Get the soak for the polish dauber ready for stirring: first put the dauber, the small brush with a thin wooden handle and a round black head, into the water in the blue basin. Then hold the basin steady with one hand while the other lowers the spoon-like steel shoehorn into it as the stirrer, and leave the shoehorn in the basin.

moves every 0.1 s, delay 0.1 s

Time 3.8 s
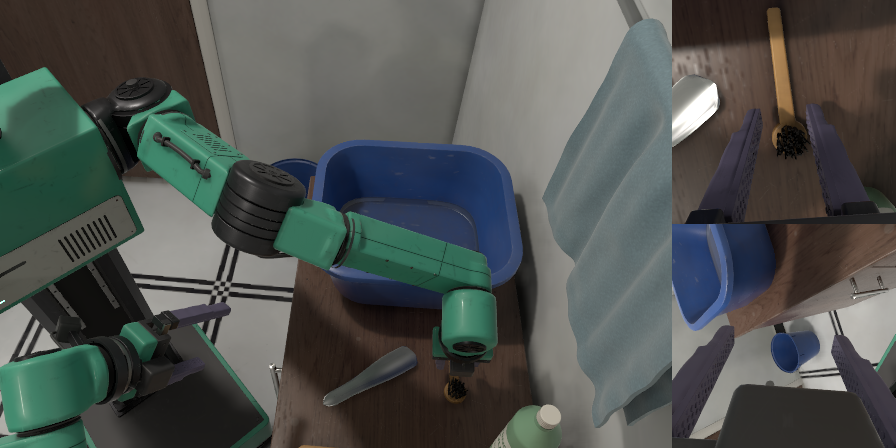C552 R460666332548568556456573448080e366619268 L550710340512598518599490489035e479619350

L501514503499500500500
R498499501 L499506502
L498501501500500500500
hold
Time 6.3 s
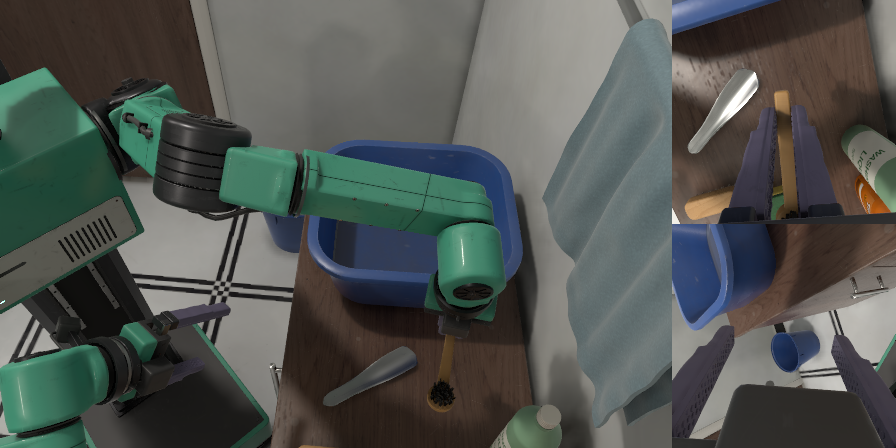C552 R460665332548568556456573448080e366619268 L542673340510598517596495471011e465596348

L485496553501506503500e493477515
Re502498501 L486500554501505502500
L486502554501505502500
L486502554501506502500
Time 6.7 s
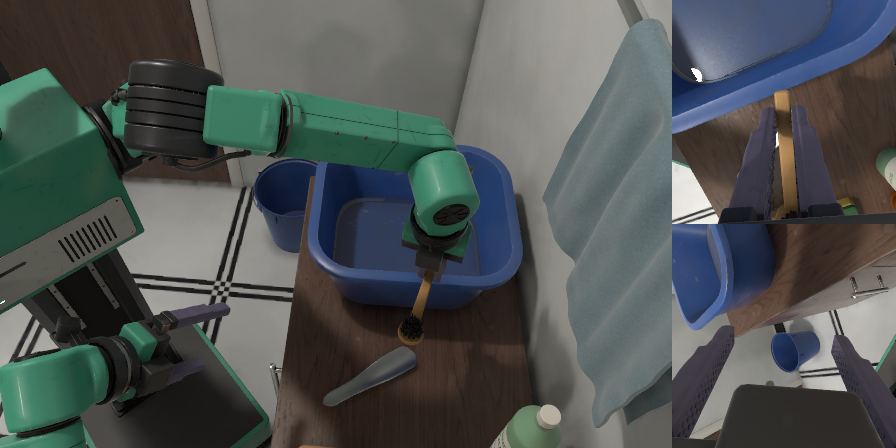C552 R460665332548568556456573448080e366618268 L536670362509598517593498463011e461584354

L486501554501506502500
L486501553501505502500
L486501552501505502500
L487501548501505501500
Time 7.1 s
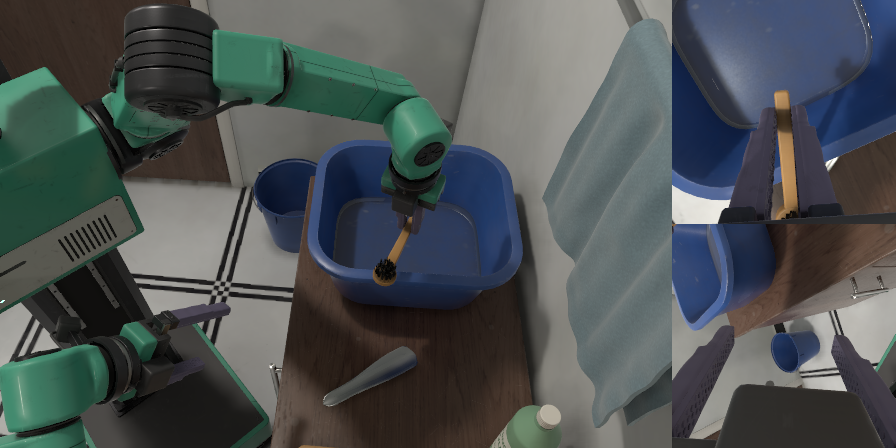C552 R460665332548568556456573448080e366618268 L530671385507598517589501455011e461577363

L490501539501504501500
L492500528501503501500e503495515
L496499513e501498508
L498499503
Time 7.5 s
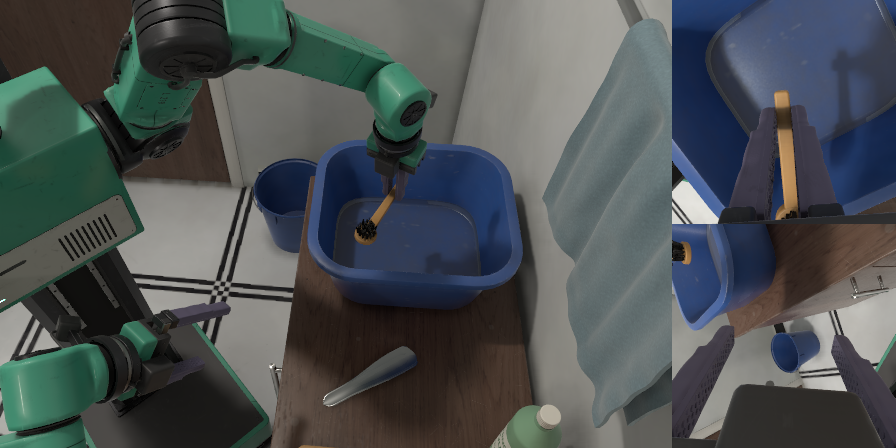C552 R460666332548568556456573448080e366618268 L525672402506598517586503449011e462573372

hold
hold
L502504500500503499500
L506509499499507499500
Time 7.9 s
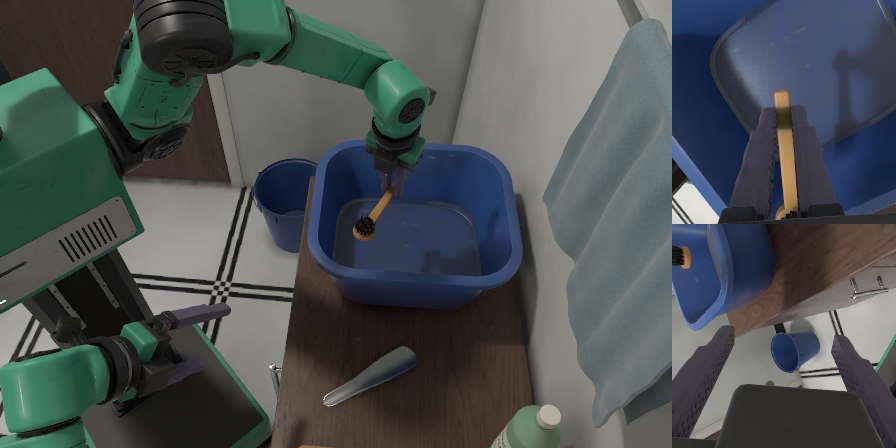C552 R460666332548568556456573448080e366618268 L525672403506598517586504449011e462573372

L510514498499511499500
L512518498499513498500
L512523497498514498500
L511527497498515498500
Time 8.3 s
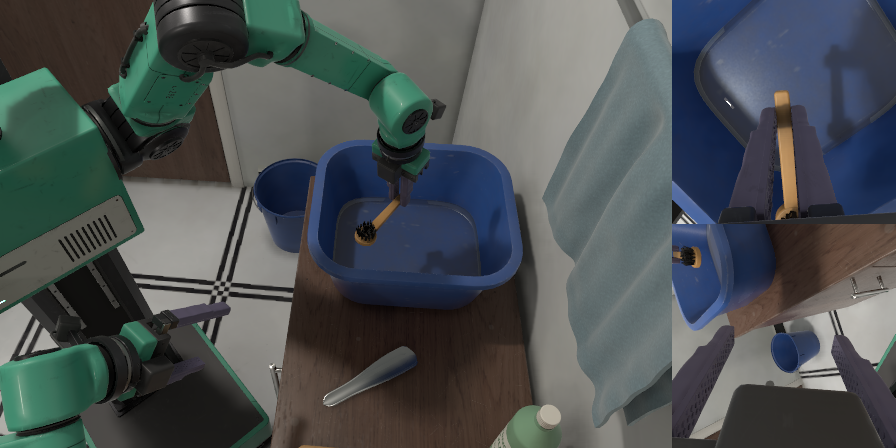C552 R460665332548568556456573448080e366618268 L529678402510598515577502437011e467574376

L508534498499510498500
L506541499499504499500
L503544500
L500543500
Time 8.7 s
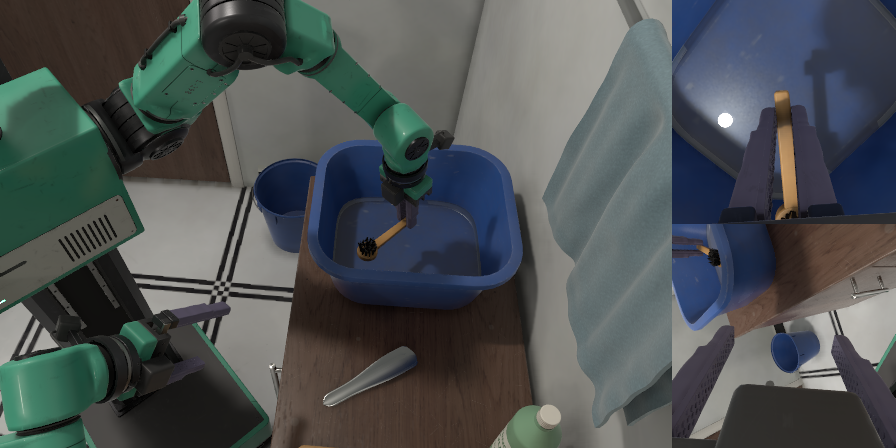C552 R460665332548568556456573448080e366618268 L534694401513599511567500426011e477580384

L499537500
L498530500500500499500
L498522501
L498515501
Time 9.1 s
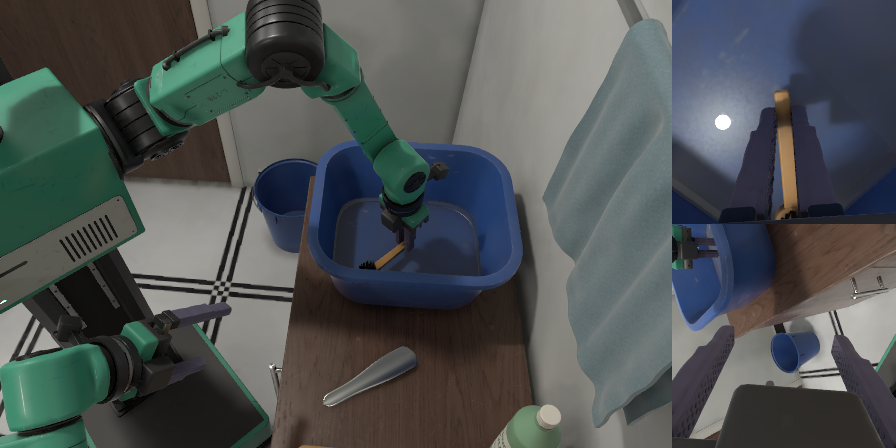C552 R460665332548568556456573448080e366618268 L534710401513599511567500426011e486589389

L498507500
hold
hold
hold
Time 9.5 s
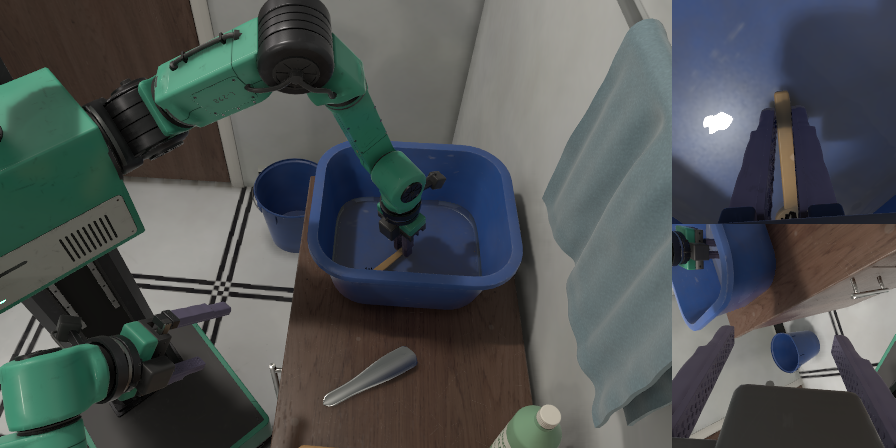C552 R460665332548568556456573448080e366618268 L534715401513598511567500426011e488592390

L499499500500500500524
hold
hold
hold
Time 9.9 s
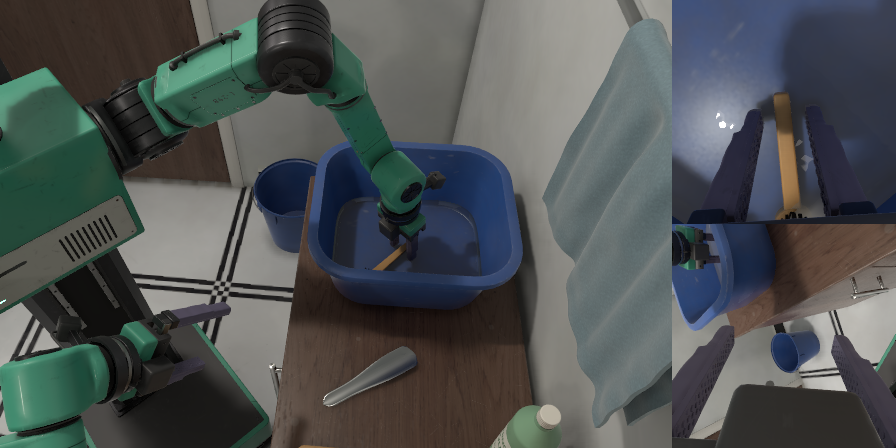C552 R460665332548568556456573448080e366618268 L534715401513599511567500426035e488592390

L499497500
L499488500
L498477499
L497465496499501500500
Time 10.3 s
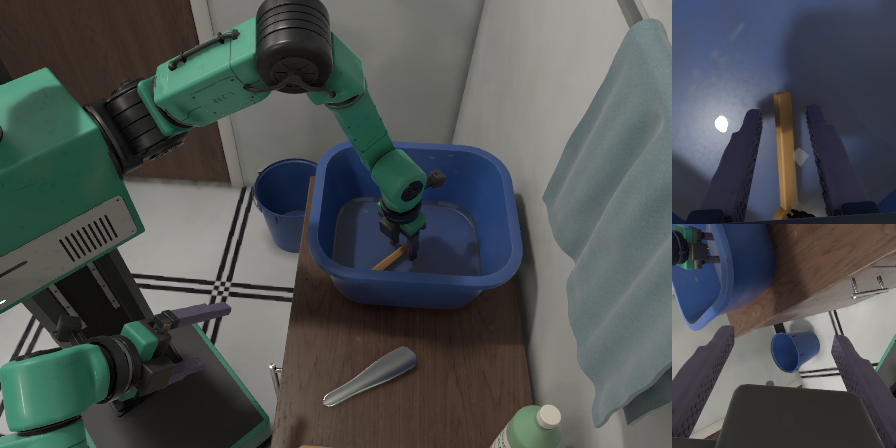C552 R460666332548568556456573448080e366618268 L534713401513598511567500426035e487591390

L495456492499501501500
L493452487499502503500
L492451481498503505500
L491452476497504505500
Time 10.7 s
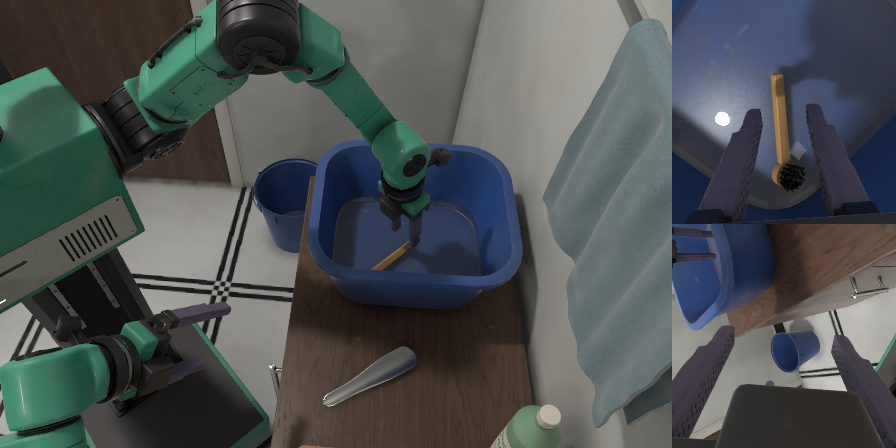C552 R460665332548568556456573448080e366618268 L533696397512599510566499425035e478580384

L489455473497504505500
L486462466497504505500
L484471458497504506500
L483481452497504506500e485497485
